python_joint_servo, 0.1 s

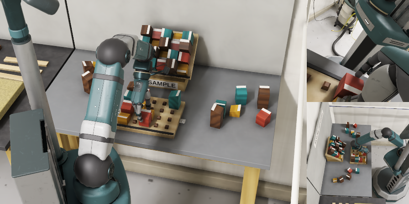R joints -60 40 90 89 -165, 289 351 71, 11 -12 -99, -67 -75 2, 28, tips 15 17 124, 15 76 125, 6 45 63. Torso joints 590. Base. Camera 52 -913 1270, 16 73 -66, 97 -25 -4
arm.servo_j([-1.048, 0.692, 1.574, 1.553, -2.883])
arm.gripper.move(0.028)
arm.move_thumb(0.015, 0.017, 0.124)
arm.move_index(0.015, 0.076, 0.125)
arm.move_middle(0.006, 0.045, 0.063)
torso.move(0.590)
base.move(0.000, 0.000, 0.000)

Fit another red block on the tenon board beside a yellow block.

arm.servo_j([-1.048, 0.621, 1.604, 1.575, -2.888])
arm.gripper.move(0.032)
arm.move_thumb(0.015, 0.014, 0.124)
arm.move_index(0.015, 0.079, 0.125)
arm.move_middle(0.006, 0.043, 0.071)
